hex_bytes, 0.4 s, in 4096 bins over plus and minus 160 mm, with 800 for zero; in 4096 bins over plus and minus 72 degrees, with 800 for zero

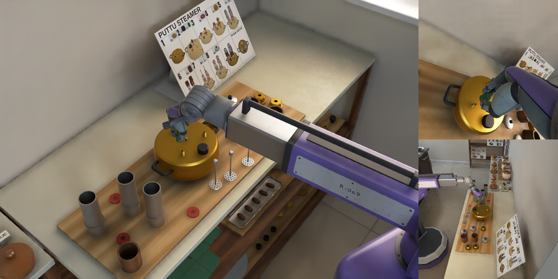R -98 963 976, 0 100 -1, -48 1 88, 12, tips 15 34 122, 23 60 122, 6 62 123, -8 29 64, -17 31 56. Base. Camera 1148, -1 71 70, 100 1 0

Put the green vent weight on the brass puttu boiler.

6549D1912800800800FFE7F07F77FF800800800800800800800800800800800800800800800
